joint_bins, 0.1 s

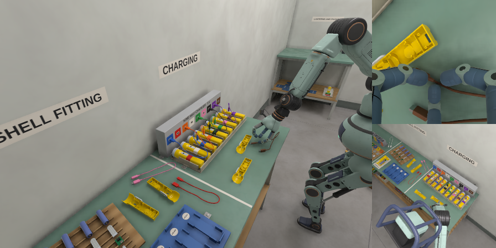R joints -42 39 109 -100 11 -70, 421 378 28, 40 22 -89, -78 -43 -46, 21, tips 0 -17 133, 15 9 132, -18 11 147. Torso joints 268. Base. Camera 207 1292 679, 52 -67 -53, -80 -59 -4

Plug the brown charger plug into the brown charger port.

128 128 128 128 128 128 41 128 128 128 128 128 128 124 130 128 128 128 128 128
